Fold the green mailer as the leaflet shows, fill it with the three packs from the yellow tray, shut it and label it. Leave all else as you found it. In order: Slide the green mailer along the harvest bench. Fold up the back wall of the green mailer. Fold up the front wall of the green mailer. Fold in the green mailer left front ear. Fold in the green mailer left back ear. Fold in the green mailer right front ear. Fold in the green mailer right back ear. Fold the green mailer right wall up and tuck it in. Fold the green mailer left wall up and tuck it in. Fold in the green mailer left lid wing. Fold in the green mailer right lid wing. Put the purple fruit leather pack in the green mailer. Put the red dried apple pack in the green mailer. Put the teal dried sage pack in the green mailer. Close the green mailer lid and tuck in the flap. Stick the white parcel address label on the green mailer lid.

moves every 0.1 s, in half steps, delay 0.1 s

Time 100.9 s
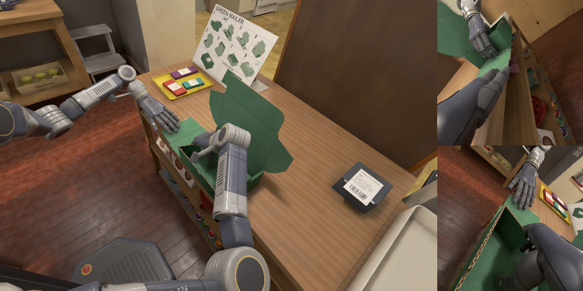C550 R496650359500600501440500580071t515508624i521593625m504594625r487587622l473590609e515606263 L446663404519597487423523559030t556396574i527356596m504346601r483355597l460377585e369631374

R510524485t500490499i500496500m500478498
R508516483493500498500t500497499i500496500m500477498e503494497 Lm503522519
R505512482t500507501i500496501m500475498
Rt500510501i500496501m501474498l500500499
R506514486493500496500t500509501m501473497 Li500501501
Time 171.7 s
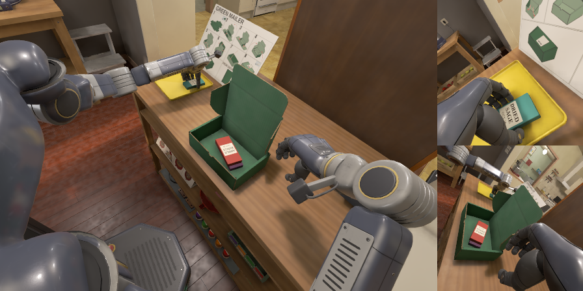C550 R546597319494597523479476595036t515521624i521573626m504572625r487573622l472575609e530595224 L480649473509599512553505415050t515486624i521420626m504422626r487422622l474417611e419612409

Lt500501500i500506500m500501500r500505500
Li500503500r500499500
Lt500495499i500502499m500502499r500501500
Lt500488499i500503499m500503499r500501500
Lt500485498i500505499m500504499l500501500
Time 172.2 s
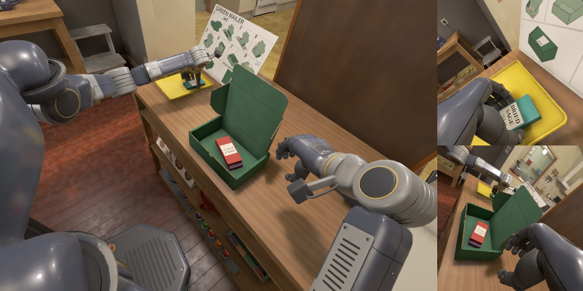C550 R546597319494597523479476595036t515521624i521573626m504572625r487573622l472575609e530595224 L480649473509599512553505415047t516486624i521424625m504424625r487424622l473409609e419612409

Lt500487499
Li499506499r500502499
Ll500502500
hold
L498496499i500506499
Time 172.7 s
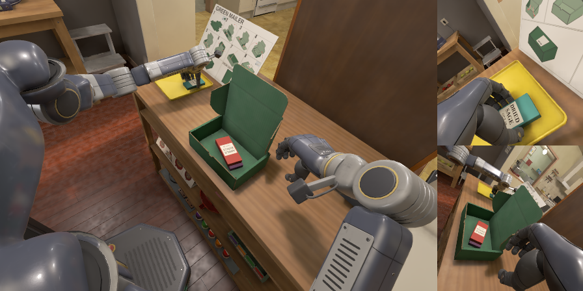C550 R546597319494597523479476595036t515521624i521573626m504572625r487573622l472575609e530595224 L480649473509599512553505415045t516484624i521424625m504424625r487425621l473412609e419612409

L498484499l500501500
L498468501
L498446501
L498432499l500502500
L499454496
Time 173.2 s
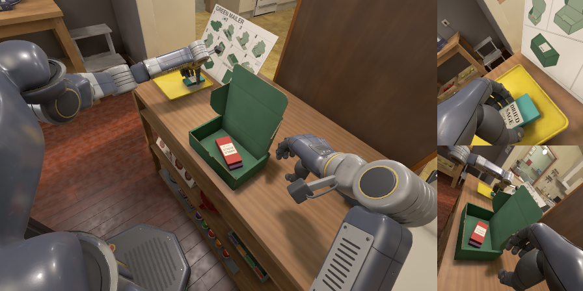C550 R546597319494597523479476595036t515521624i521573626m504572625r487573622l472575609e530595224 L480641473509599512553505415045t516484624i521424625m504424625r487425621l473413609e420608411

hold
L499498498
Lt499488498r500501500l500502500
L497492497e499490504
L497458488500504500500
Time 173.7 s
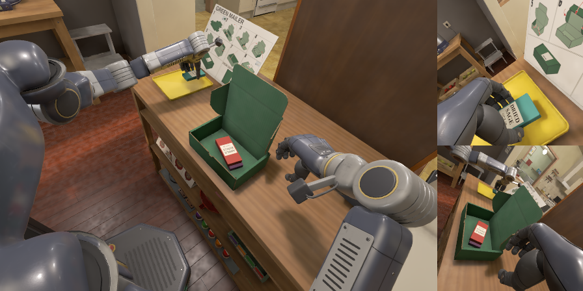C550 R546597319494597523479476595036t515521624i521573626m504572625r487573622l472575609e530595224 L480637473509599512553505415045t515484624i521424625m504424625r487424621l473416609e420606411

L494426473500512500500
L491442434500530500500l500501500
L487474400500548500500e433530493
L484492384500556500500e426540484
L483496380500558500500e434540480
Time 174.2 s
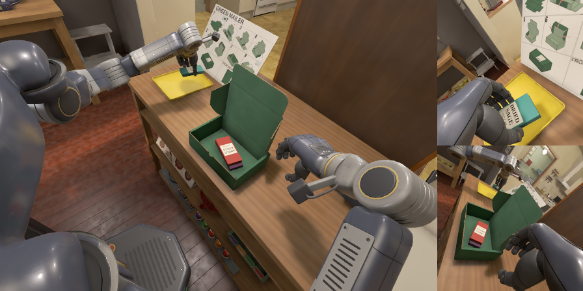C550 R546597319494597523479476595036t515521624i521573626m504572625r487573622l472575609e530595224 L478625456512599510529506404045t515484624i521424625m504424625r487424621l473418609e406609411

L484498377498558501500l500501500e443536477
L486498377498560501500e446532474
L486496377498560501500e453528474
L484496377498558501500e459526475
L486498377498558501500l500502500e466524477
